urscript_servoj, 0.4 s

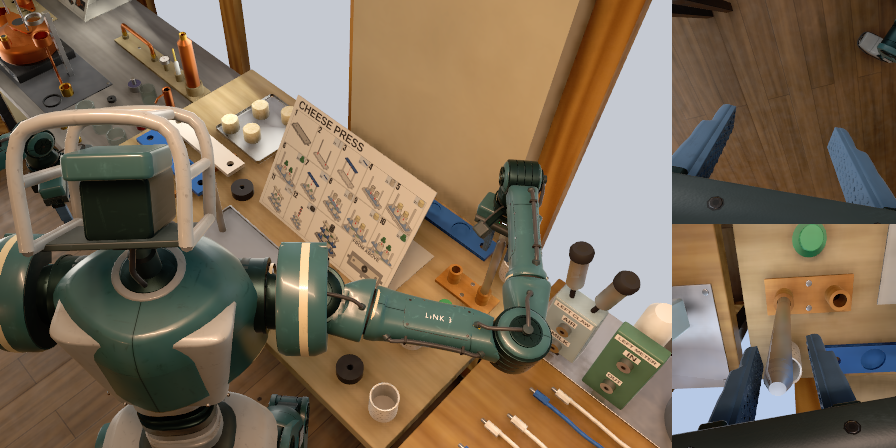R joints 117 105 -108 99 84 -100 -150, 288 -581 201, -1 -1 -100, 57 82 -2, 37. L joints 96 68 -104 108 90 -82 -33, 422 338 153, -1 0 -100, -95 -31 1, 76. Torso joints 403. Base. Camera -454 -267 1213, 62 1 -78, 2 -100 0
servoj([2.0363, 1.8345, -1.8857, 1.7339, 1.4649, -1.7379, -2.6224]) # right
rq_move(170) # right
servoj([1.6758, 1.1951, -1.8171, 1.8872, 1.5647, -1.4241, -0.5724]) # left
rq_move(79) # left
set_torso([0.403])
set_base([0.000, 0.000, 0.0000])

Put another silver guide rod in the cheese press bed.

servoj([2.0356, 1.8352, -1.8849, 1.7348, 1.4645, -1.7367, -2.6222]) # right
rq_move(255) # right
set_base([0.000, 0.000, -0.0002])
